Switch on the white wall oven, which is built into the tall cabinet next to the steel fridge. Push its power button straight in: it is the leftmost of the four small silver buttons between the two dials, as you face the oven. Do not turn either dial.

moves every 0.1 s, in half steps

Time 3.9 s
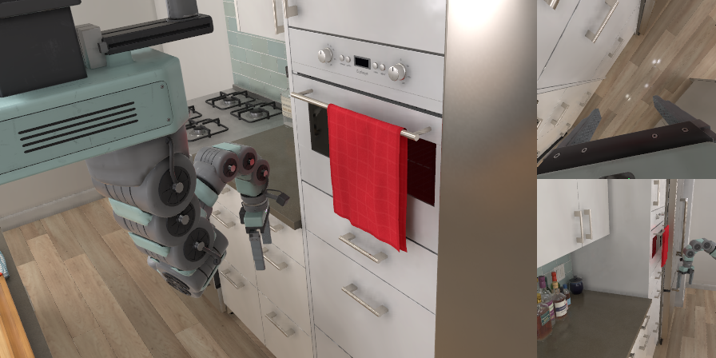C526 R481713566503600502485503401110e445648523

R500500500500500500460
R504490501504500496460
R510478504510500490460
R514462505517500483500
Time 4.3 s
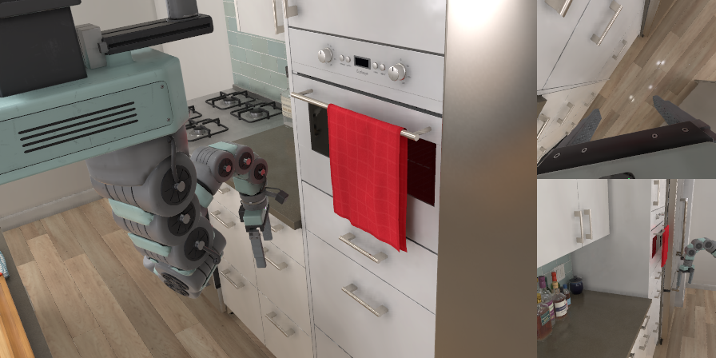C526 R482710567507599507485508401105e442647522

R523446508522502477500
R526436508525502474460
R527430507525504474460
R527424507527506476460
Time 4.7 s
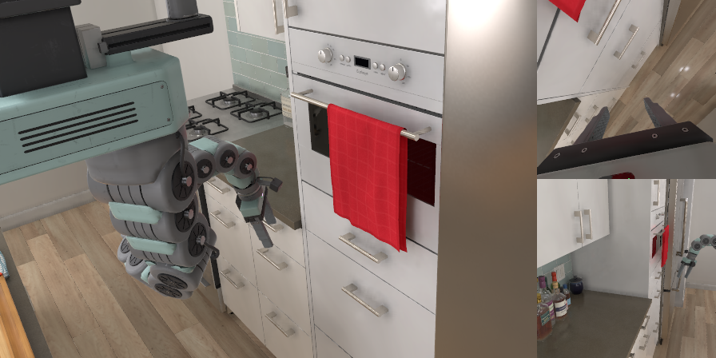C526 R487696568524594526487529405070e430644518

R528420508527508476460
R531412508527508476460
R533404509528510477460
R531400508528512480460
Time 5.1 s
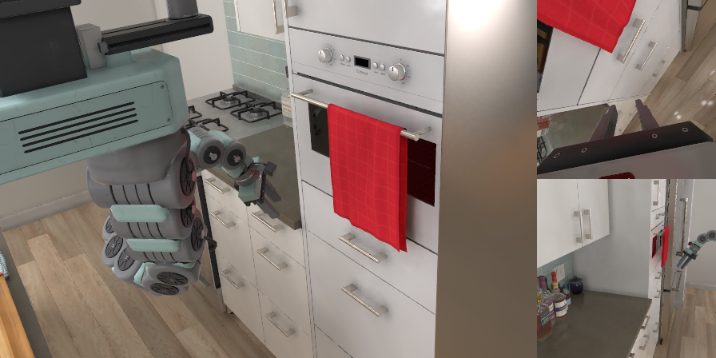C526 R493676570539582542487550414035e422639514

R533396507528514483460
R533396507527514487500
R533396507527516493500
R533394507527516495500
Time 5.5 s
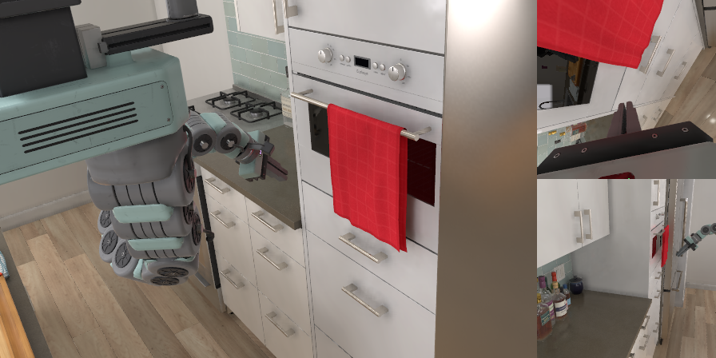C526 R500654571549570552482567428000e419632515

R531396505524516498500
R531396505523518503500
R534398505523518505500
R534398505523518508500
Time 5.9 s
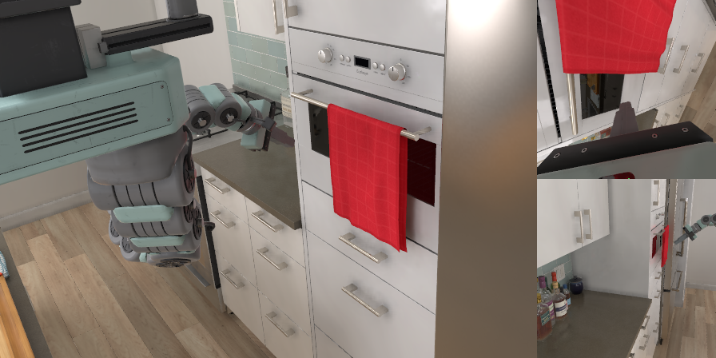C526 R507632571555562557472577443000e423622521

R534398505523520511500e520422520
R533400507524520515500e524414512
R534402505523520517500e541428521
R538402507523520517500e550430518
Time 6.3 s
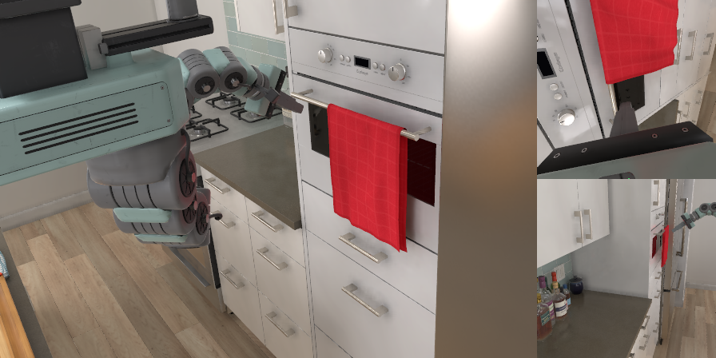C526 R514611573557559558456581461000e429606526

R535410509523520519500e557436516
R537412508523520519500
R538416509522520521500
R533430509520516520500
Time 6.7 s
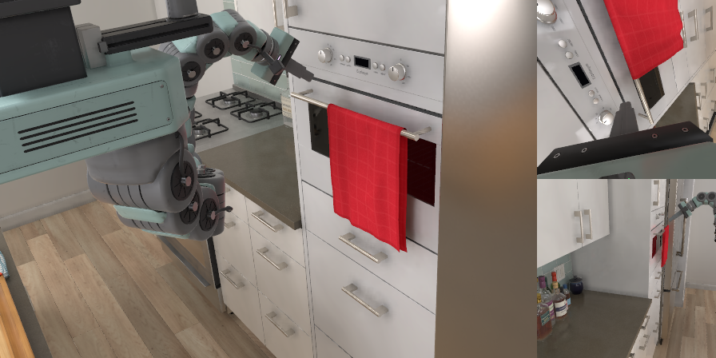C526 R521593574558558558440578482000e443594530

R526448508516512515500
R516470507510506510500
R510488504504502504500
R506498503
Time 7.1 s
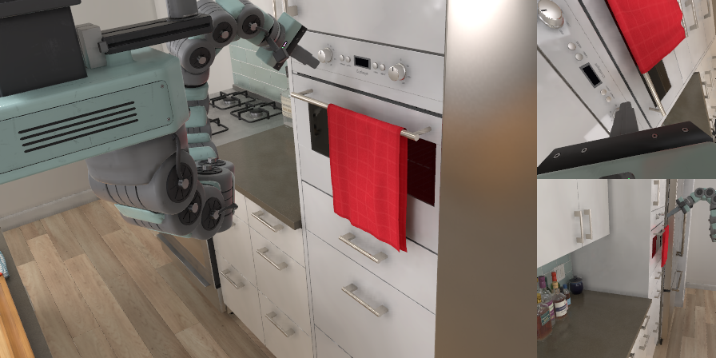C526 R524587575557558558435575489000e451589532

hold
hold
hold
R519504510
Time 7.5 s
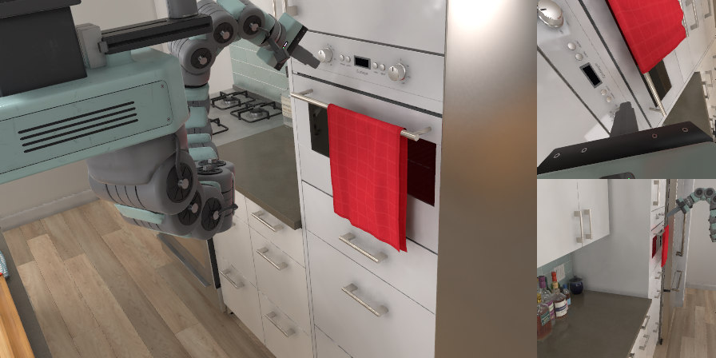C526 R525587576557557559435575489000e452590532

R537508519
R547506523
R543506525
R537504522
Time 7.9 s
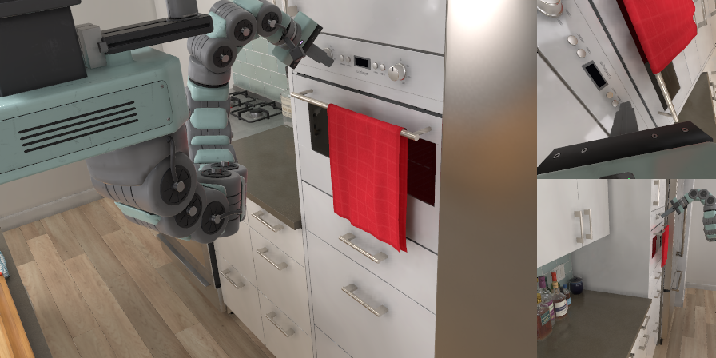C526 R534589581557558558435575489000e463592532

R530502518
R523500514
R517502511
R510502507
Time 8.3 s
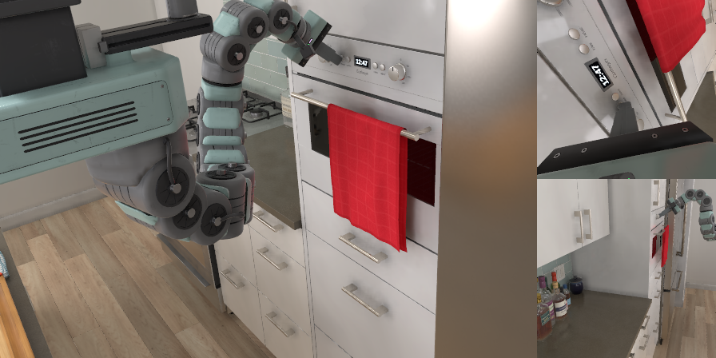C526 R539589583557558558435575489000e470593532

R506502506
hold
hold
R490500496
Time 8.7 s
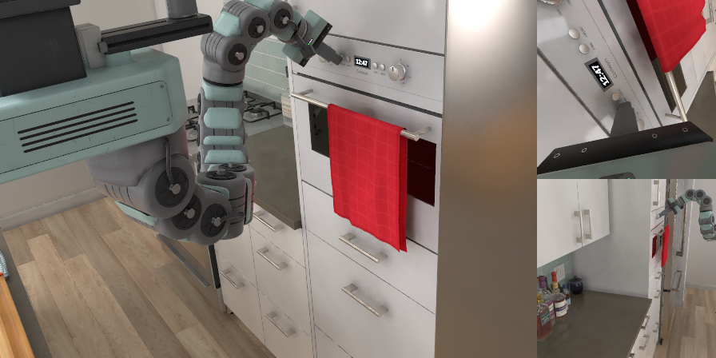C526 R539589583557557559435575489000e471593532

R474500486500500500540
R454500472500500500540
R441502463500500500540
R433502457500500500540e402484486
